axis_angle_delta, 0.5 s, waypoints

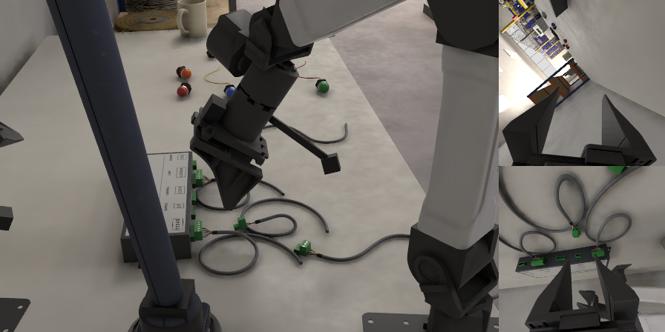R 250 -31 915, -6 54 -84, -99 -15 -3, 43. L 268 300 960, 96 -7 -27, -12 76 -63, 75. Camera -453 -134 1346, 87 9 -48, 9 -100 -3

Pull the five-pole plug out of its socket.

right position: -3.6 1.7 -0.7; rotation: -0.75 0.58 0.32 2.9
left position: 0.0 0.0 0.0
